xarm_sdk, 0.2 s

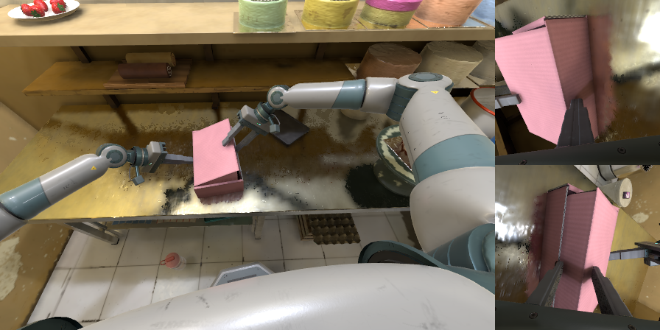R 613 -50 118, 1 65 -76, 1 76 65, 55. L 611 128 68, 25 -74 -62, 1 65 -76, 0. Base. Head -12 54. Camera 127 -14 661, 57 -12 -81, -20 -98 0
right.set_servo_cartesian([613.1, -50.4, 117.8, 139.1, 0.0, 179.4])
right.set_gripper_position(365)
left.set_servo_cartesian([610.7, 128.0, 67.5, -129.2, 9.9, -169.2])
left.set_gripper_position(0)
base.move(0.0, 0.0, 0.0)
head.move(-11.5, 54.3)

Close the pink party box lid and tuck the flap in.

right.set_servo_cartesian([613.8, -51.3, 115.4, 143.7, 0.1, 179.4])
right.set_gripper_position(361)
left.set_servo_cartesian([610.8, 127.8, 67.4, -129.1, 9.9, -169.2])
left.set_gripper_position(3)
